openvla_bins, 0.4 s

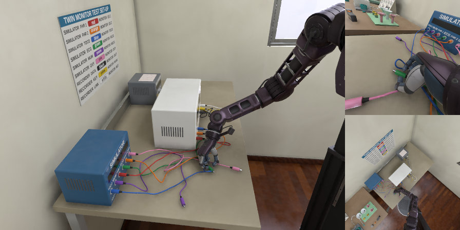R 154 212 945, 25 96 10, -87 27 -42, 9, tips 15 24 91, 14 55 91, 5 37 62, -8 33 56, -18 33 50. Base. Camera 666, -4 -87 -49

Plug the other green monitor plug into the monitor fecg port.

125 136 133 128 128 128 30 128 128 128 128 128 128 128 128 128 128 128 128 128 128 128 128 128 128
